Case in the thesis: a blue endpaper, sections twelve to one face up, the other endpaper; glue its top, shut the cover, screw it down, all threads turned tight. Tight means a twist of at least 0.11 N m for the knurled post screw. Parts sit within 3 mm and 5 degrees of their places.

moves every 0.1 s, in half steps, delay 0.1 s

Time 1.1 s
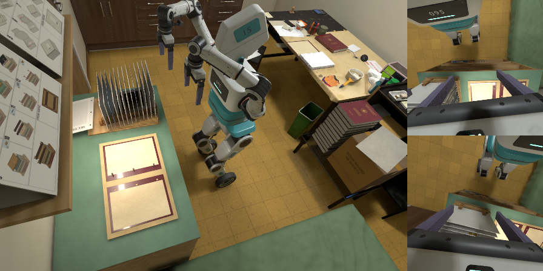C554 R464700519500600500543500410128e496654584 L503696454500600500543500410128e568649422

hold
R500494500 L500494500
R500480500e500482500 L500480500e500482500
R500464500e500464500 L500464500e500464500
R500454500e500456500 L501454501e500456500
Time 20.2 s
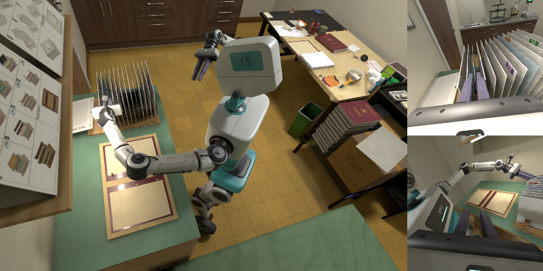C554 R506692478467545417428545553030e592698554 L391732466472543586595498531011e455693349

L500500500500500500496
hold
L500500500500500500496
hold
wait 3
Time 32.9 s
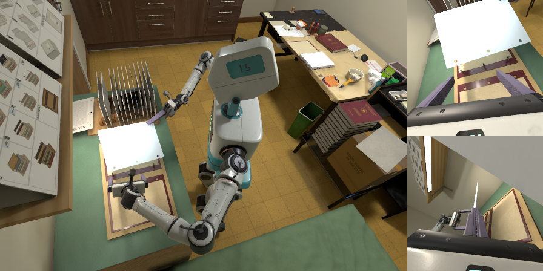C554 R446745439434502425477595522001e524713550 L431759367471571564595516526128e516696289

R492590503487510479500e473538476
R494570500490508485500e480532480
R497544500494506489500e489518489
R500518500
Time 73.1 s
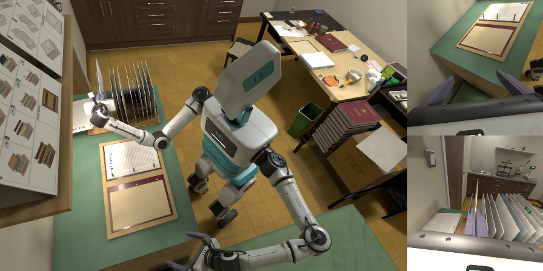C554 R387712460470532590595501532002e467736408 L499759291436571528554516583128e614696289

R532442408517500505500
R533444406520500505500
R533448406523500508500
R533450404527500510500
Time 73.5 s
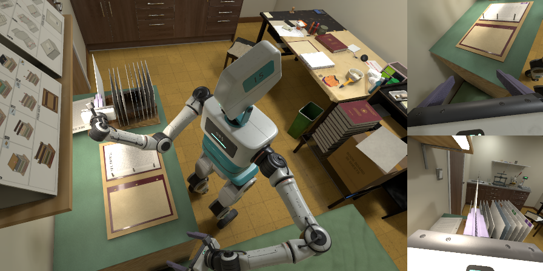C554 R393699440469520593595500532002e470730402 L499759291436571528554516583128e614696289

R533450404528498511500
R533450409527498512500
R538446439520502522500
R542438474510506532500
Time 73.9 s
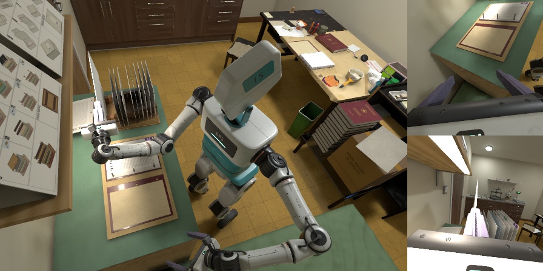C554 R401688419468498595595501532002e473726398 L499759291436571528554516583128e614696289

R547434504500506542500
R548434519496504550500
R553438521496502552500
R555444518496502552500
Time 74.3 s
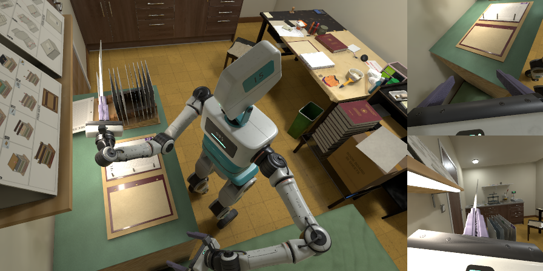C554 R411674417474487596591529529002e472725397 L499759291436571528554516583128e614696289

R558450512496498552500
R559456508498496554500
R558464504499492552500
R557470499500490551500
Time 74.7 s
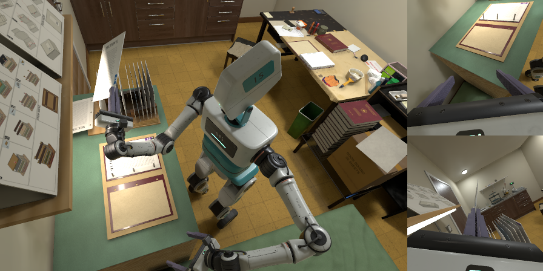C554 R423663420479481596572564529002e472727398 L499759291436571528554516583128e614696289

R557478494502488549500
R555482492503486551500
R554486491505482549500
R551492488506480548500
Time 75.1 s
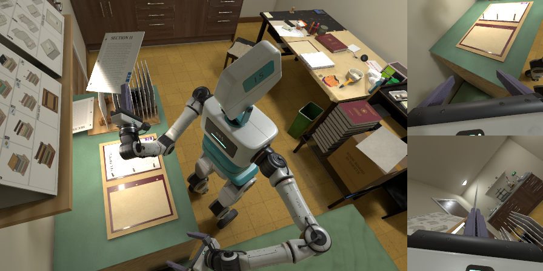C554 R436658419478472593539585535002e474733400 L499759291436571528554515583128e614696289

R548498485509478545500
R547502484510476544500
R542506483510472544500
R541510481512470542500
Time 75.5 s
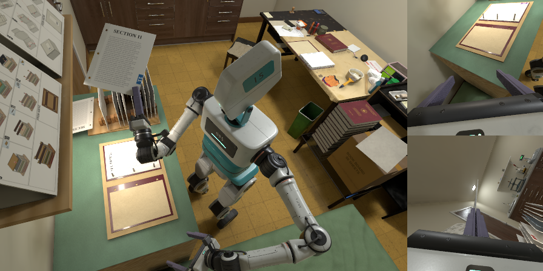C554 R447657416474458587501590544002e475743405 L499759291436571528554515583128e614696289

R537514480513470538500
R534518480516468535500
R531520480519464532500
R528522480519464530500
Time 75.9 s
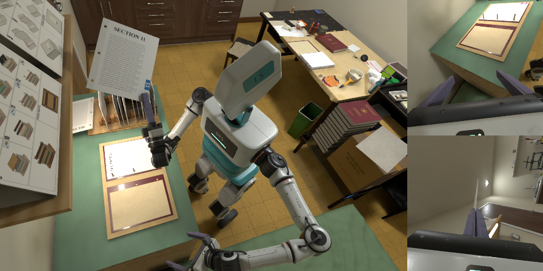C554 R455660411469441574464580548002e476753415 L499759291436571528554515583128e614696289

R521520481516470524500
R514516486511478517500
R507508493506488508500
hold
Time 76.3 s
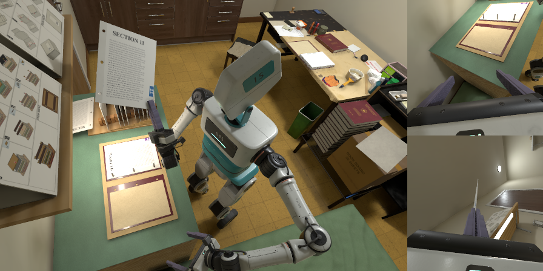C554 R460665407464426557440565546002e475761427 L499759291436571528554516583128e614696289

hold
hold
B500500497
B500500489
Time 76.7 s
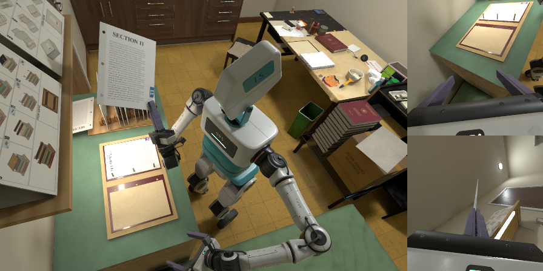C554 R460665407464426557438564545002e475761427 L499759291436571528554516583128e614696289

B500500477
L499500501 B500500465
L497500503 B500500454
R500498503501502501500 B500500445
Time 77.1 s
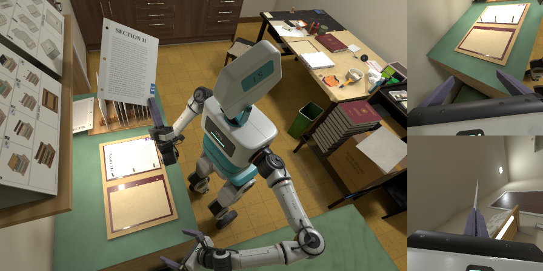C554 R459665414468426559441565549002e476761433 L491759296438571533559516579128e605696286

L499500501 B500500437
B500500431
B500500427
L500500500 B500500425
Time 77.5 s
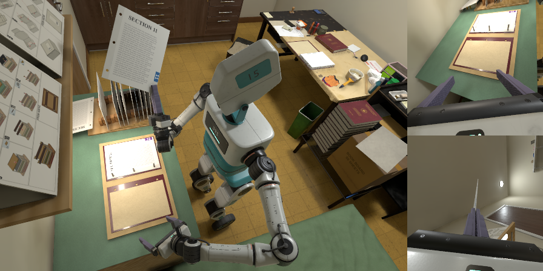C554 R460665434480426564452564560002e480761450 L469759312445571544573515567128e580696281

B500500424
B500500425
B500500429
B500500435
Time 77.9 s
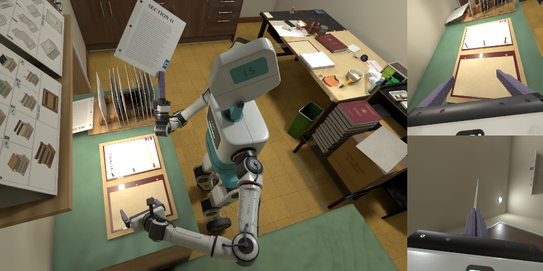C554 R467665457495426567467564569002e490761468 L447759337457571555586515548128e547696281

B500500442
B500500451
B500500462
R500500497 B500500473
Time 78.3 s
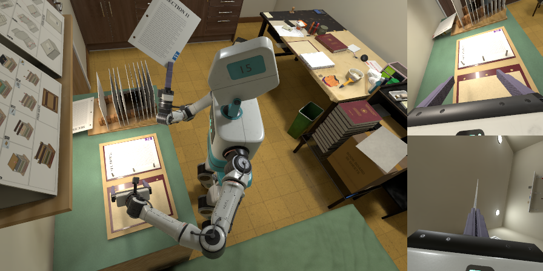C554 R475665475508426566480564574002e500761481 L434759360467571562594515532128e523696286

L500500497 B500500484
L501500496
hold
hold
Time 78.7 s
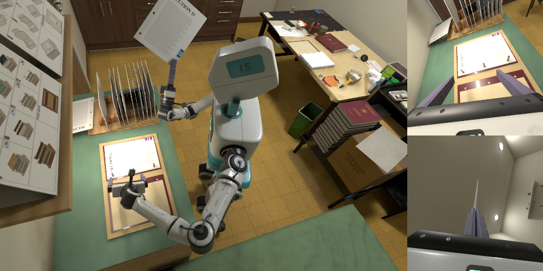C554 R479665479511426566484564575002e504761484 L431759367471571564595515527128e516696289

hold
hold
R496518496500488500500
R487538490497474497500
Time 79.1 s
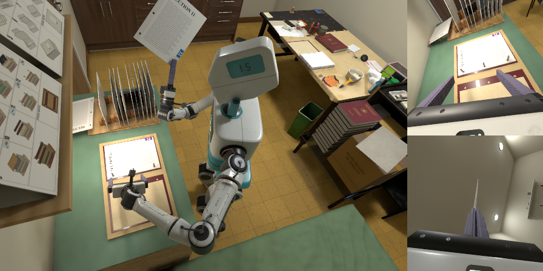C554 R478665479511426566483564575002e504761484 L431759366470571564595516527128e516696289

R480556483497462494500
R474568478497456492500
R467574473500454489500
R466576469500454486500
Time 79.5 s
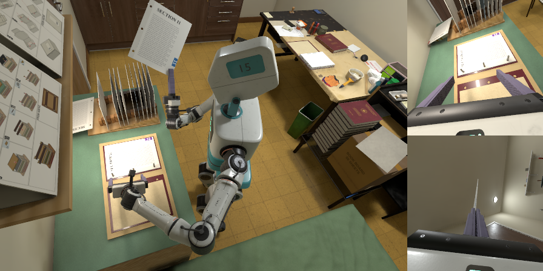C554 R473679475486428568466568565002e512768484 L431759366470571564595516527128e516696289

R467578465503454483500e553524532
R469580461504454482500e551518542
R470582459507456482500e550512549
R473582459508458480500e547506555
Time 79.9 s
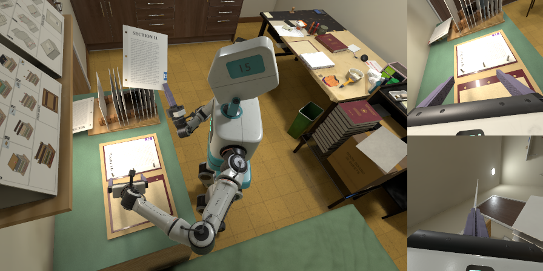C554 R466697467453431555455572552002e524773491 L431759366470571564595515527128e516696289

R474580458511458480500
R477578458513458481500
R480576458513456481500
R481574459511456483500
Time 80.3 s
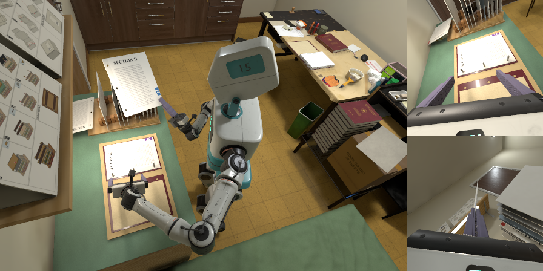C554 R460715457428437529451576542002e534773504 L431759366470571564595516527128e516696289

R481572462510456484500
R480570461510456484500
R481566462508456483500e496458564
R481562465507456482500e489454560
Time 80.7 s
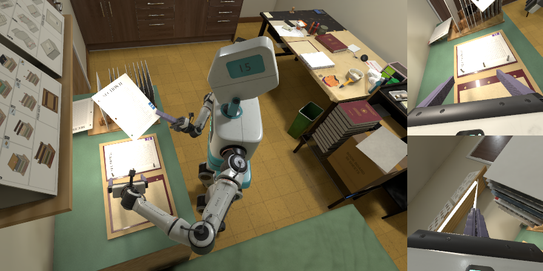C554 R456731448415447497448580531002e539767520 L431759366470571564595516527128e516696289

R480560466505456480500
R478560468504458479500
R477560472503458475500
R477560478503460472500
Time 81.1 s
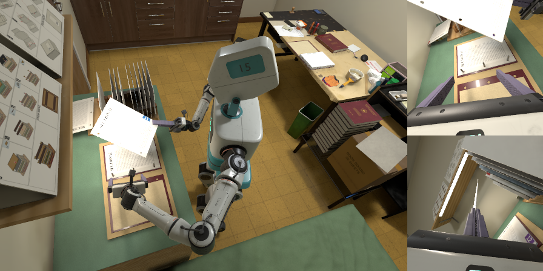C554 R451744441414462466454587517002e537757532 L431759366470571564595516527128e516696289

R477558483504464470500
R474558489504466467500
R470558496505470463500
R472556503505474460500
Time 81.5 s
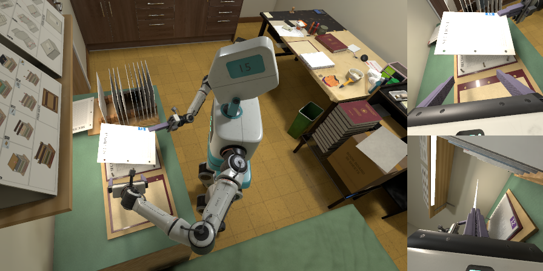C554 R446758438421485441474596510002e534746540 L431759366470571564595516527128e516696289

R476544510505482466500
R482530513504490476500
R489516509501496487500
hold
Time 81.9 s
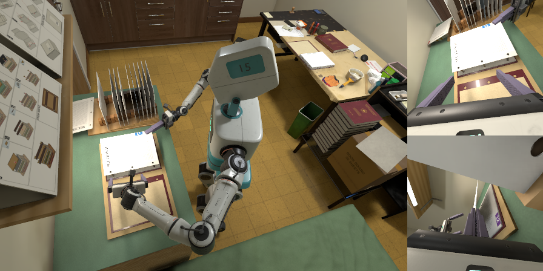C554 R441767440428505431496599512002e531738544 L431759366470571564595516527128e516696289

hold
hold
R501498499497500500500
hold
R504502499
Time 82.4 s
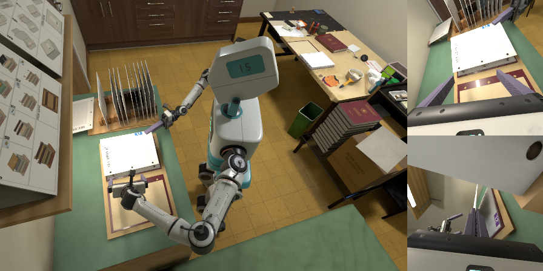C554 R441767440428506431497599512002e531738544 L431759366470571564595516527128e516696289

R508508497496500501500
R508510497
R504506499
R501504499
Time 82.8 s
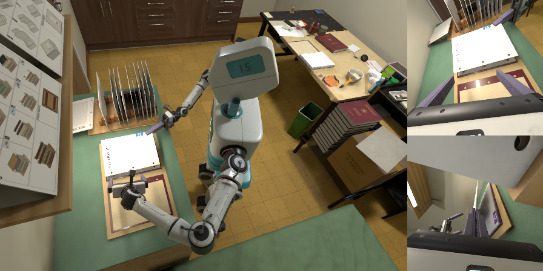C554 R442769440428504431496599510002e532739544 L431759366470571564595516527128e516696289

R501506499
R500504500
R499502501
hold
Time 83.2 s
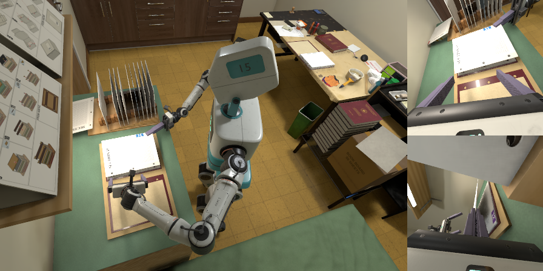C554 R442770440428504431496599510002e532739544 L431759366470571564595516527128e516696289

R499500499
R500500497
R503500497
hold
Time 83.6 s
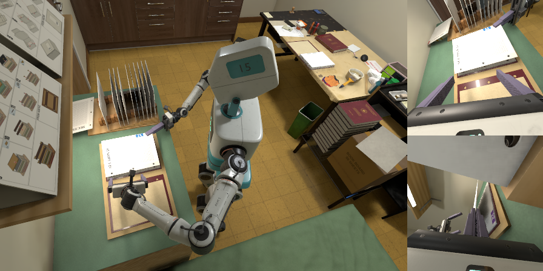C554 R442770440428505431496599510002e531740543 L431759366470571564595516527128e516696289

R503500500499498501500
hold
R501504499
R500504497501500501500
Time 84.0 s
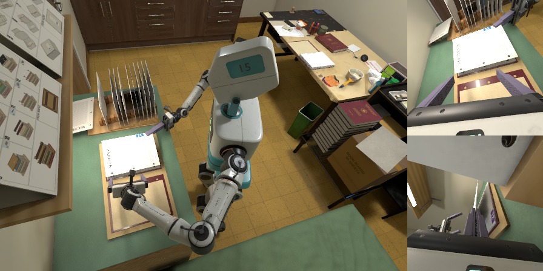C554 R442771440428504431496599510002e532740543 L431759366470571564595516527128e516696289

hold
hold
hold
R501502496510498504500e496494501
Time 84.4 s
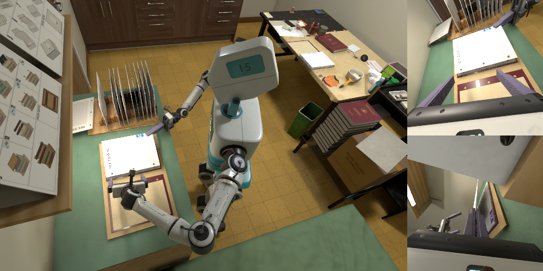C554 R442771440428504431496599511002e532740543 L431759366470571564595516527128e516696289

R503506494518498507540
R503504494514498506540
R503500497504498501540
R501498499500500500540
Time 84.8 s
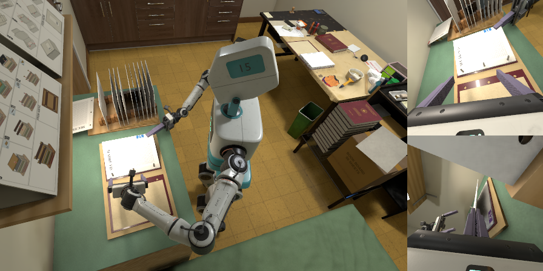C554 R443772439428509431493598520008e531739543 L431759366470571564595516527128e516696289

R500498500499500501533
hold
hold
hold
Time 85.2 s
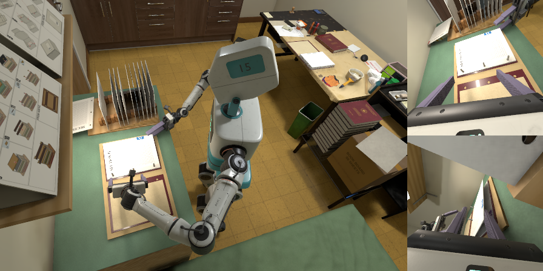C554 R443772439428508431492598520061e531739543 L431759366470571564595516527128e516696289

hold
hold
R511500514
R524500529
R530500535
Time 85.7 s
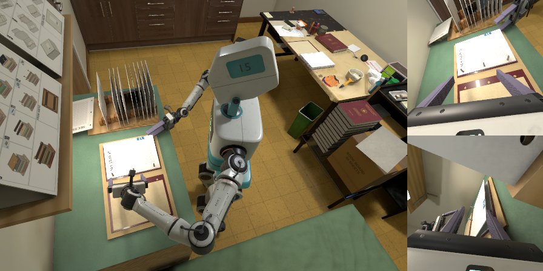C554 R444772440428508431492598520063e532739544 L431759366470571564595515527128e516696289

R530498532
R536492529500498500500
R544484518499494499492
R561484475496482493500
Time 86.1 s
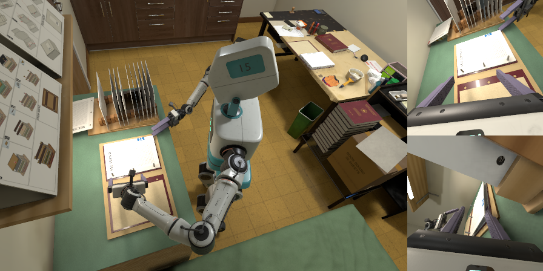C554 R451771447428508431492598520063e538732549 L431759366470571564595516527128e516696289

R573488431494468489500
R581486414496462487492
R584482417497460486492
R576480429501462484492
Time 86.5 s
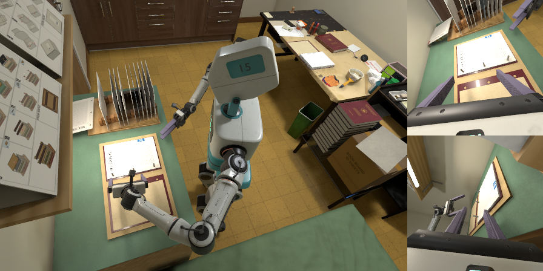C554 R466768436444510418496599515051e538729550 L431759366470571564595515527128e516696289

R564480437507466484492
R549478447514470486492
R522474460520478488492
R500472469523486491492
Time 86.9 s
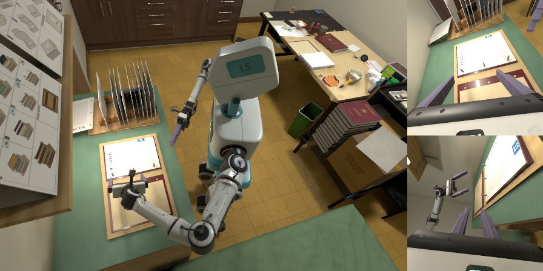C554 R480763422469519407502598520035e528722549 L431759366470571564595516527128e516696289

R491470472525490491492
R469458475534498494492e425404468
R439444479542508497492e425384454
R429434487545518497492e434378441
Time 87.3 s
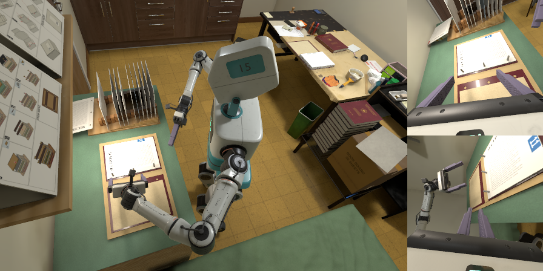C554 R477757416477540411507591540019e513706545 L431759366470571564595516527128e516696289

R435432495545524497500e451374433
R449440503544526495500
R463454512542528491500
R476470521542528491500
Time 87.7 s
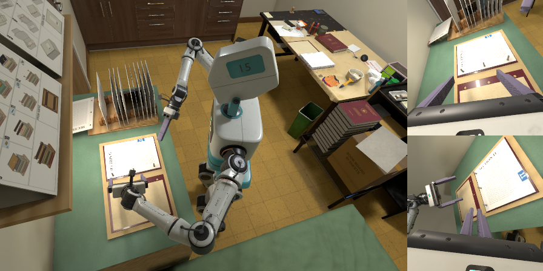C554 R464743415467568435519573566011e501679531 L431759366470571564595516527128e516696289

R485484530542528491500
R490494535542528491500
R492500543542528491500e496440421
R491502550544528493500
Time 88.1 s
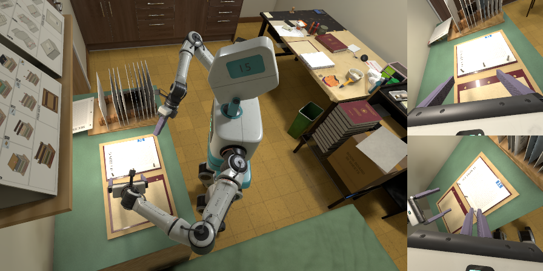C554 R460739421462587468539547579011e498663515 L431759366470571564595516527128e516696289

R488502555545530497500
R486500560544530501500
R484496562542530502500
R481490565541530507500
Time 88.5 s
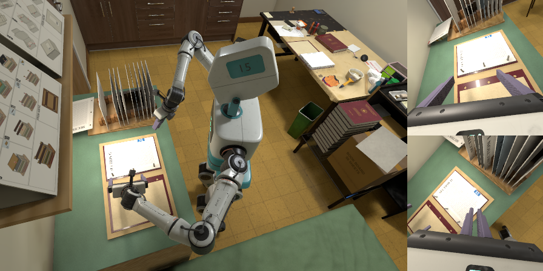C554 R458739433463593506559518579011e498653499 L431759366470571564595516527128e516696289

R479484567541530510500
R478476568541530512500
R475470568538530515500
R477464567538530518500
